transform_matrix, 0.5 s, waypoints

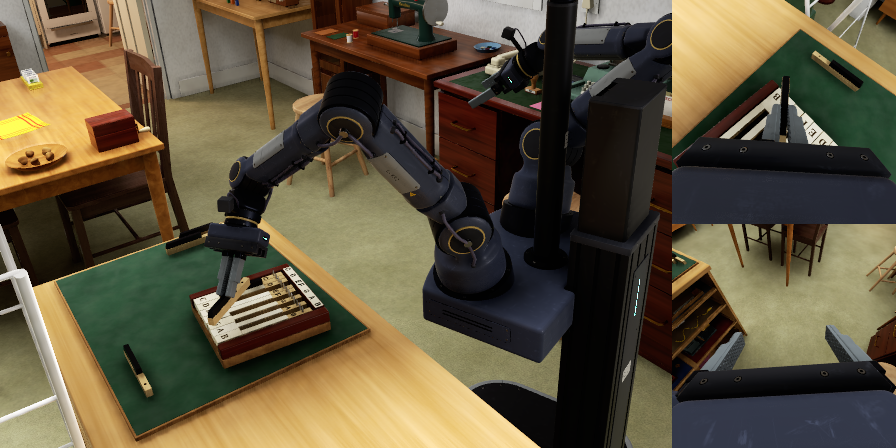R 298 -308 246, 80 14 -59, 23 -97 9, 110. L 356 543 120, -22 66 -72, 95 31 0, 9. Base. Camera -545 1221 844, 59 -65 -48, -77 -63 -9
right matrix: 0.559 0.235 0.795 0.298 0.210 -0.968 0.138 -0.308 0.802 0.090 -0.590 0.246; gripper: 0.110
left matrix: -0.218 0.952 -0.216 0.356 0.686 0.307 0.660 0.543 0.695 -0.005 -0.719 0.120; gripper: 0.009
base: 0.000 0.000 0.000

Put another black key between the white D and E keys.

right matrix: 0.558 0.235 0.796 0.298 0.210 -0.968 0.139 -0.308 0.803 0.089 -0.590 0.247
left matrix: 0.201 0.962 0.187 0.376 0.694 -0.275 0.666 0.474 0.692 -0.004 -0.722 0.120; gripper: 0.000
